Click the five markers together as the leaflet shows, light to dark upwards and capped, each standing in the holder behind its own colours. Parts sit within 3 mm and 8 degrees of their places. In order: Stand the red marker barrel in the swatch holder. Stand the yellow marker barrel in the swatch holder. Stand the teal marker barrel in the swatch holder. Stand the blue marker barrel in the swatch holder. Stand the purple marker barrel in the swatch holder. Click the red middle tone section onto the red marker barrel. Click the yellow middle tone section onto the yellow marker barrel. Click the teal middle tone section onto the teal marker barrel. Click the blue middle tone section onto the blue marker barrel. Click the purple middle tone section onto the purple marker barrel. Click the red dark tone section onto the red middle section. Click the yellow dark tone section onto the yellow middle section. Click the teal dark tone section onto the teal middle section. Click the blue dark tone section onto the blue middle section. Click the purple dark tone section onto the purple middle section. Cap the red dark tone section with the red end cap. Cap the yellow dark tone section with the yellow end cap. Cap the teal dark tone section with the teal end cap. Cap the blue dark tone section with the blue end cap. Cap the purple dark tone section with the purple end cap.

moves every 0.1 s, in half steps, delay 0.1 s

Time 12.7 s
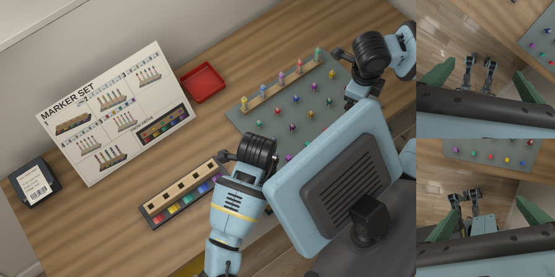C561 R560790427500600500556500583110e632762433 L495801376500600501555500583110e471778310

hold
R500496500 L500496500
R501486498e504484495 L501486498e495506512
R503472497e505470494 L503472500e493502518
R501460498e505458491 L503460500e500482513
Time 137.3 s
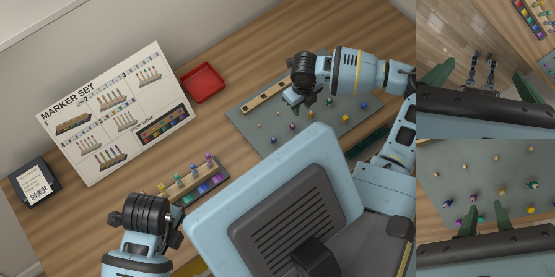C561 R531846458500600500583499556032e604787432 L445766332500600501545499589110e436742262

R530534517
R510528507
R500518503
hold
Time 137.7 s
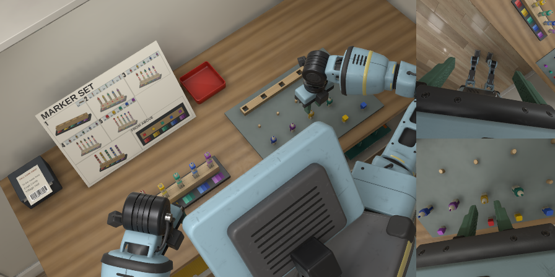C561 R538854462501600501583499556032e607786430 L445766332500600501545499589110e436742262

hold
hold
hold
R498522499
R497542500
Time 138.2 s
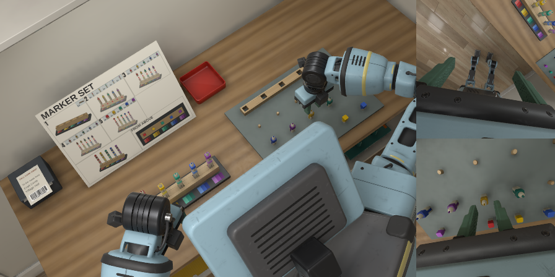C561 R538855462501600501583499556032e607786430 L445766332500600501545499589110e436742262

R499548502
R500544500
R498532499
R500522500
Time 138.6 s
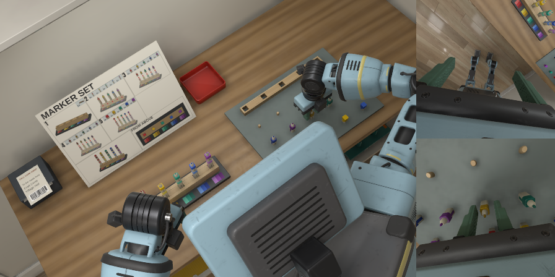C561 R538866462501600501582499557032e605787431 L445766332500600501545499589110e436742262

R500510500
hold
R500500500
R500500500500500500468
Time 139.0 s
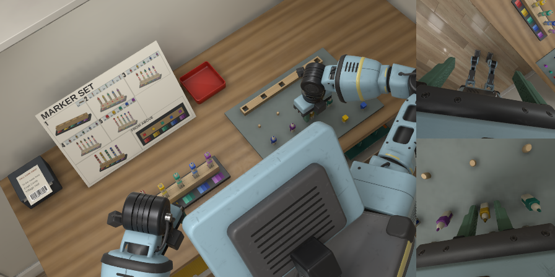C561 R538867462501600501582499557032e604787432 L445766332500600501545499589110e436742262

hold
hold
hold
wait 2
R500476500
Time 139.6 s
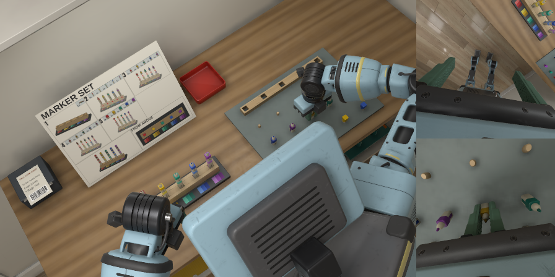C561 R538867462501600501582499557015e604787432 L445766332500600501545499589110e436742262

R498448499
R489422492e509502494
R475410484e500504500
R456414475e481506513
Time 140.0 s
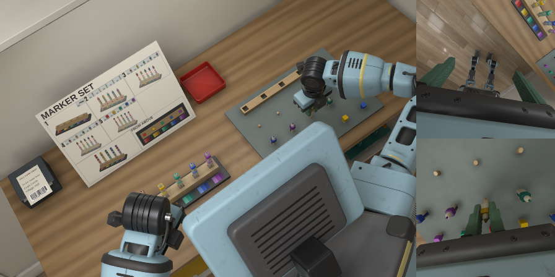C561 R536854461501600501583499556015e606787431 L445766332500600501545500589110e436742262

R439428465
R425444457
R418458452
R412468450
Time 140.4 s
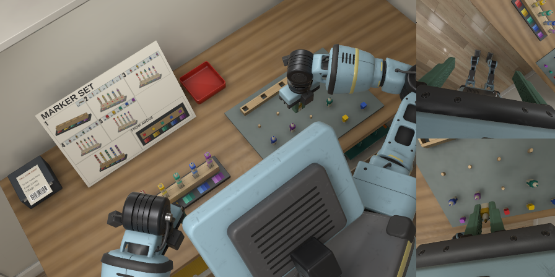C561 R522839453501600501583498556015e595788437 L445766332500600501545500589110e436742262

R412476448
R410480446
R409482448
R409482448e405498517
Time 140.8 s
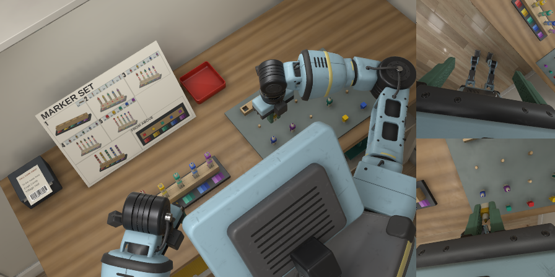C561 R504834443501600501583498556015e581789442 L445766332500600501545500589110e436742262

R409482448e403494510
R408482447e398494504
R409484448e402494498
R409484448
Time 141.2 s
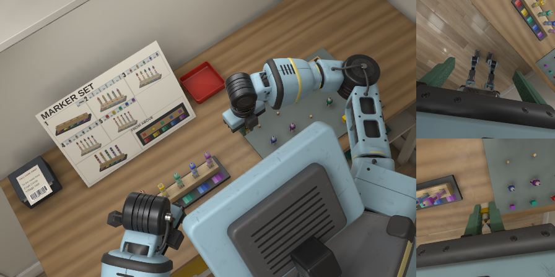C561 R481830431501600501583498556015e553788445 L445766332500600501545500589110e436742262

R411482449
R409482448
R409482448
R409482448
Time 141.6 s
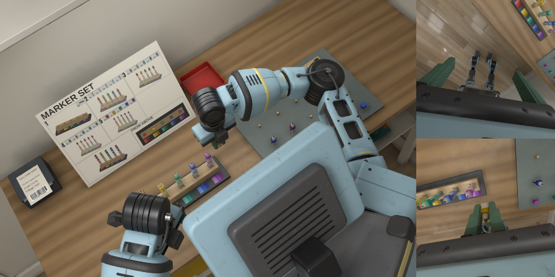C561 R464826421501600501583498556015e536787442 L445766332500600501545500589110e436742262

R409484448e408486457
R409486448e412482450
R410490446e419484445
R410500446
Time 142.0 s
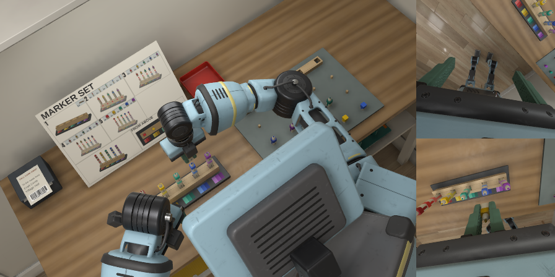C561 R441822408501600502583498556015e511783429 L445766332500600501545500589110e436742262

R414514452
R431528462
R455542474
R476542489
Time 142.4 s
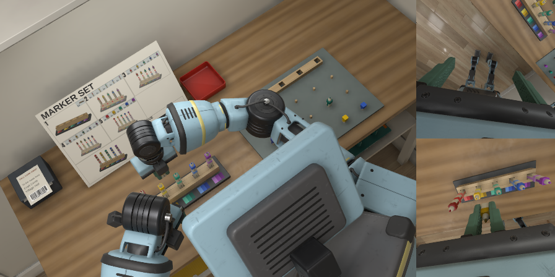C561 R425827399501600502583498556015e497785417 L445766332500600501545499589110e436742262

R494534498
hold
R502506501
hold
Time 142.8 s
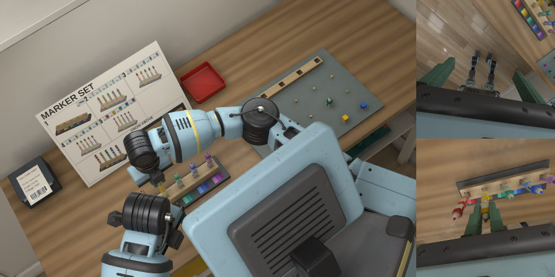C561 R423832398501600502583498556015e497787417 L445766332500600501545500589110e436742262

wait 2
R498506499
R497510498
R498514499
R500516500
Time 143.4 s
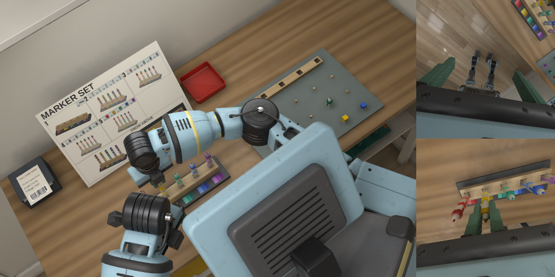C561 R422834398501600502583498556015e497788416 L445766332500600501545499589110e436742262

R500518500
R500520500
R500522500
R500522500
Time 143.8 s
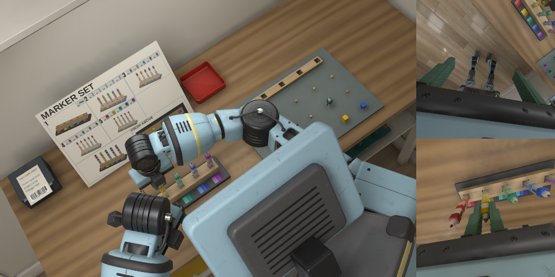C561 R422837398501600502583498556015e497790417 L445766332500600501545499589110e436742262

R500522500500500500500
R500518503
R500504503e503496502
R499490502e500486500
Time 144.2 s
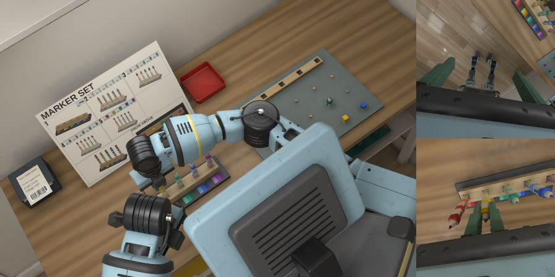C561 R423838397500600502583499556015e497790417 L446766332500600501545499589110e436742262

R499488502
hold
hold
R500498500
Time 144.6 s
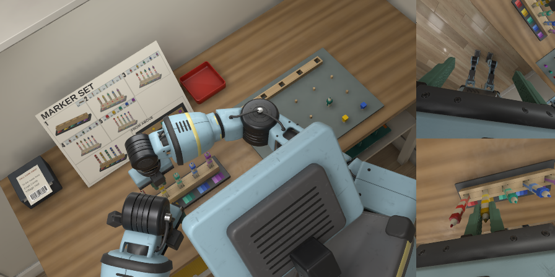C561 R422836398500600502583499556015e497789417 L445766332500600501545499589110e436742262

hold
hold
R500506500
R500510500500500500517
R500510500
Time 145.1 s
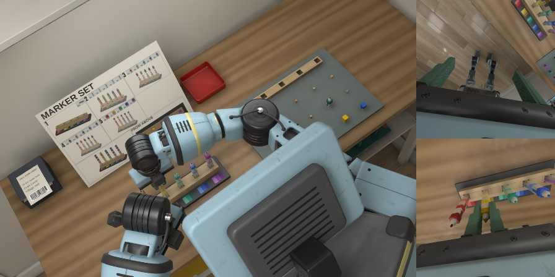C561 R422837398500600502583499556015e497789417 L445766332500600501545499589110e436742262

hold
hold
R500496500
R500474500
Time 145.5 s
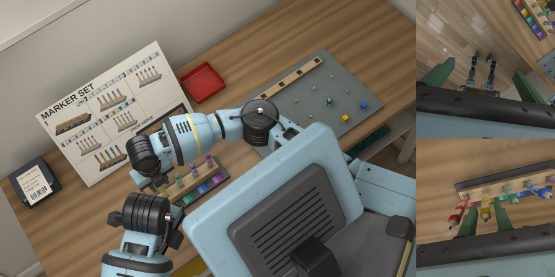C561 R422838398500600502583499556032e497789417 L445766332500600501545499589110e436742262

R503450502
R520432510
R541428522
R566448539
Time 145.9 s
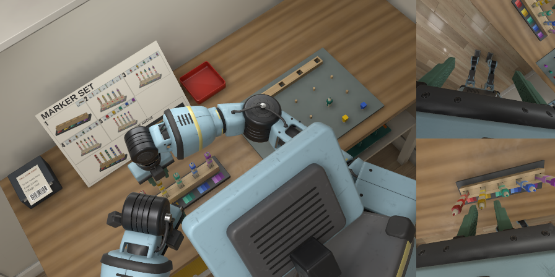C561 R425826399500600502583499556032e498785418 L445766332500600501545499589110e436742262

R585478550e576490566
R591500555
R591510555
R590520554
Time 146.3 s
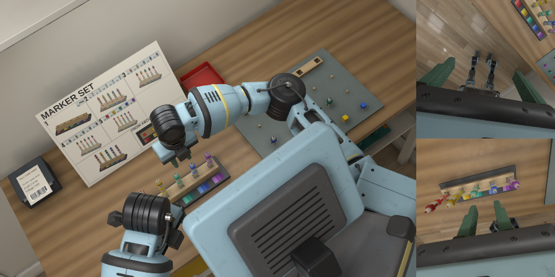C561 R446822411500600502583499556032e518784434 L445766332500600501545499589110e436742262

R590522554
R591524552
R592522553
R590524554
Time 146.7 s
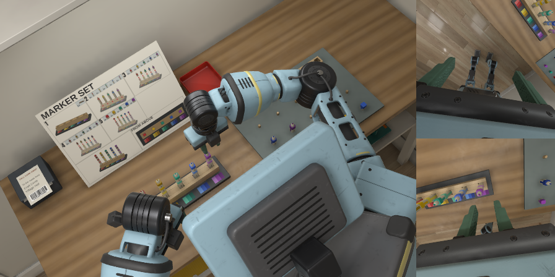C561 R463827421500600502583499556032e534787441 L445766332500600501545499589110e436742262

R588522552e599504518
R588522552e603500511
R590522554
R590524554
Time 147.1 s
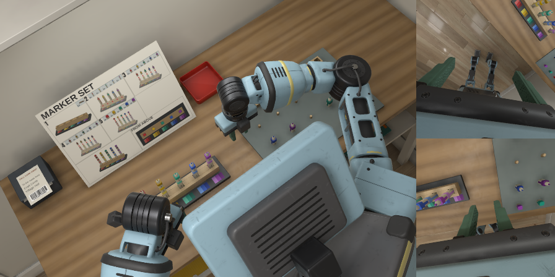C561 R486832434500600501583499556032e562789445 L445766332500600501545499589110e436742262

R588522552
R588522552
R590522554
R591522552
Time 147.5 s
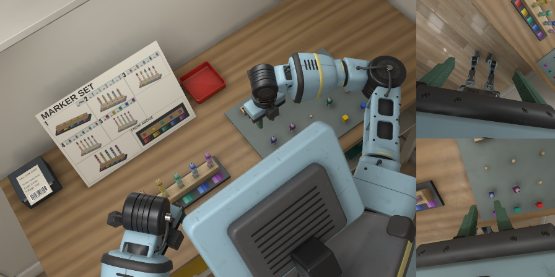C561 R503837444500600501583499556032e578789443 L445766332500600501545499589110e436742262

R588522552
R588522552
R590522554e571496468
R590522554e562498466
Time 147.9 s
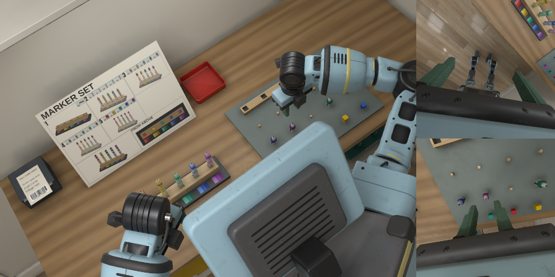C561 R526842457501600501583499556032e600787434 L445766332500600501545499589110e436742262

R589522555e558496465
R586524551e548496468
R585526550
R572526543
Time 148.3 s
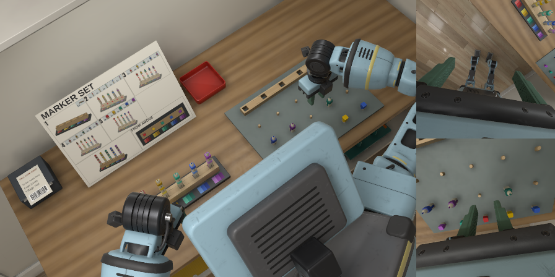C561 R543847467501600500583499557032e609787429 L445766332500600501545499589110e436742262

R557528534
R530528520
R511526508
R502516501
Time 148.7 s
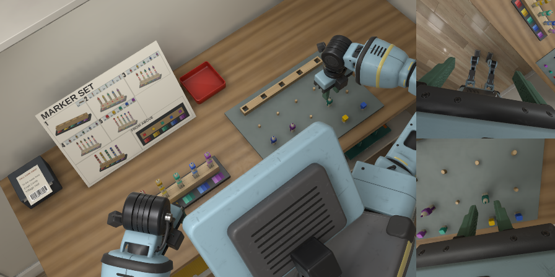C561 R553853473501600500582499557032e613786425 L445766332500600501545499589110e436742262

R500506500
hold
hold
hold
R500522500
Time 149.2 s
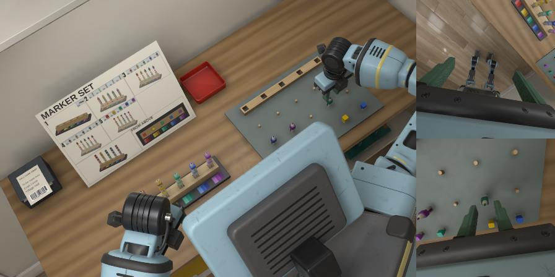C561 R553854473501600500582499557032e613786425 L445766332500600501545499589110e436742262

R500544500
R500550500
R499544502
R500534500
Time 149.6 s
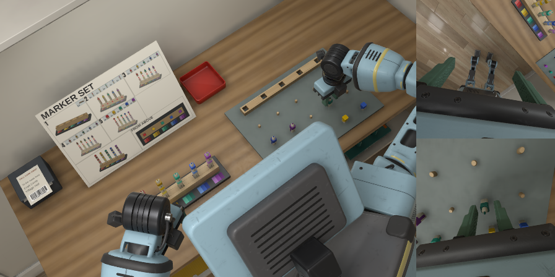C561 R553863473501600500582499557032e612786426 L445766332500600501545499589110e436742262

R500522500
R500510500
hold
hold
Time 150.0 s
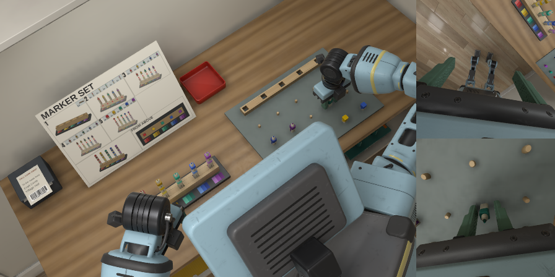C561 R553867473501600500582499557032e610786427 L445766332500600501545499589110e436742262

R500500500500500500468
hold
hold
hold
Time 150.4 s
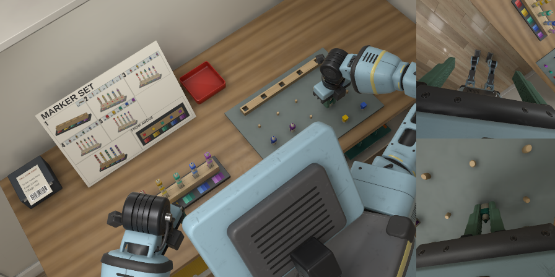C561 R553867473501600500582499557015e610786427 L445766332500600501545499589110e436742262

hold
hold
R498476499
R494450495e512500491
R468440479e500504500
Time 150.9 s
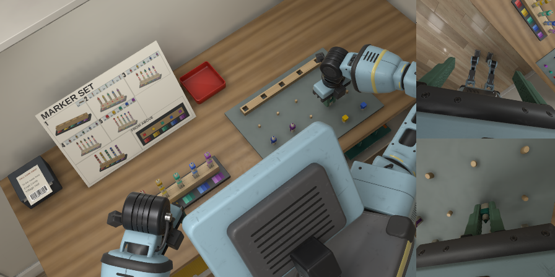C561 R553864473501600501582499557015e611786427 L445766332500600501545500589110e436742262

R439442465e487508511
R420450454
R417460451
R414466449
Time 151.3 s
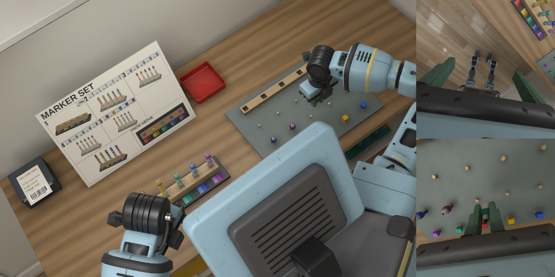C561 R537851464501600501583498556015e606787430 L445766332500600501545500589110e436742262

R414468449
R414470449
R412470448
R414470449
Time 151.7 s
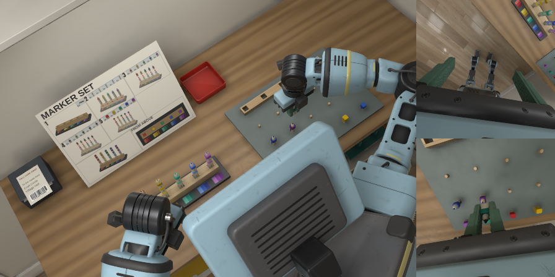C561 R520844454501600501583499556015e597788436 L445766332500600501545500589110e436742262

R412468448
R412470450
R411470449
R411470449
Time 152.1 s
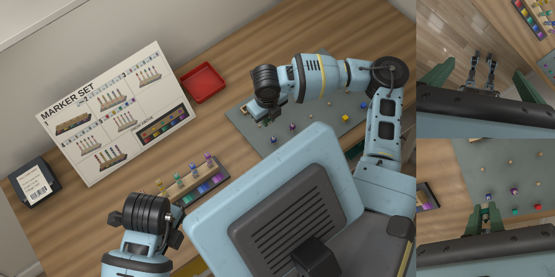C561 R500838443501600501583499556015e580789442 L445766332500600501545500589110e436742262

R414470449e408492510
R414470449e403486503
R414468449
R412470450
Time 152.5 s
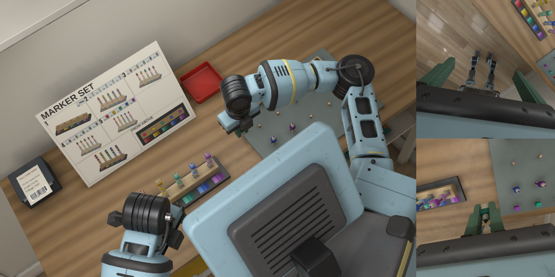C561 R478830430501600501583498556015e553788445 L445766332500600500545500589110e436742262

R411468449
R414472449
R414472449
R411476449e410478464
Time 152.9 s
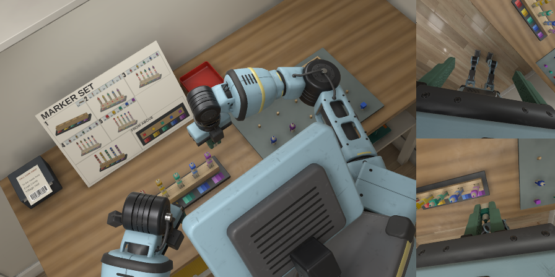C561 R459823419501600501583498556015e531785440 L445766332500600501545500589110e436742262

R409482448
R411496449
R417514451
R439536465
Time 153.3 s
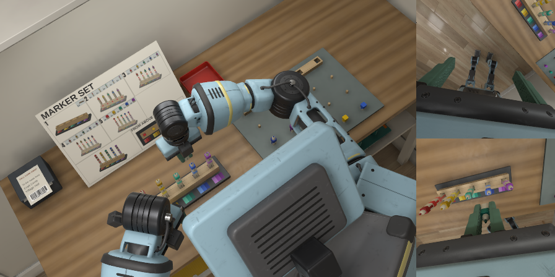C561 R439822408501600502583498556015e512783430 L445766332500600501545500589110e436742262

R464550478
R483548493
R494536498
R500518500
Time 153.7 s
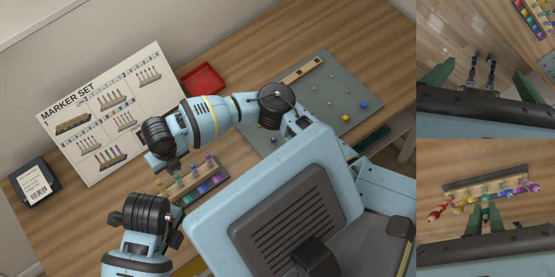C561 R434832405500600502583499556015e507787427 L445766332500600501545500589110e436742262

R502506501
hold
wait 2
R498504499
R496510499
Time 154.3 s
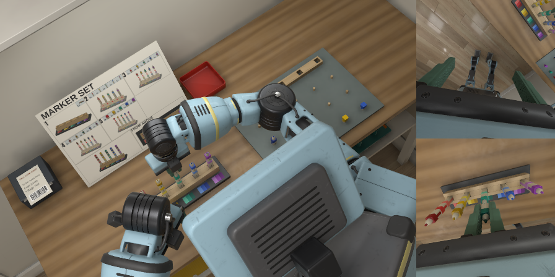C561 R434832406500600502583499556015e508788427 L445766332500600501545499589110e436742262

R496516499
R498518499
R500518500
R500518500
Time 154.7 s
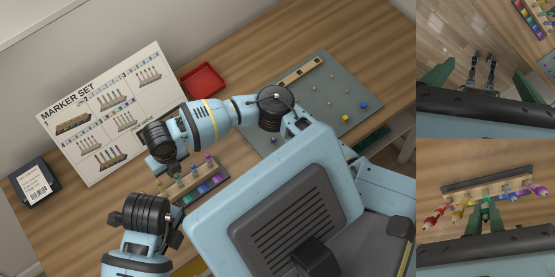C561 R434835405501600502583499556015e507789427 L445766332500600501545499589110e436742262

R500520500
R500522500e503504502
R502520501500500500500
R502516501
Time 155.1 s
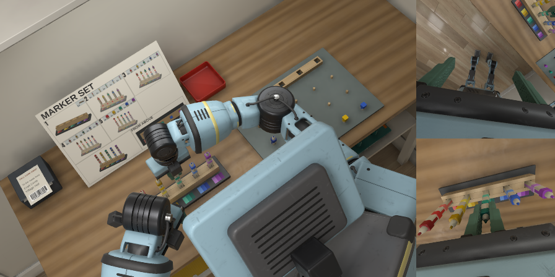C561 R434838405500600502583499556015e508790427 L446766332500600501545499589110e436742262

R499502502
R500488500
R500486500
hold
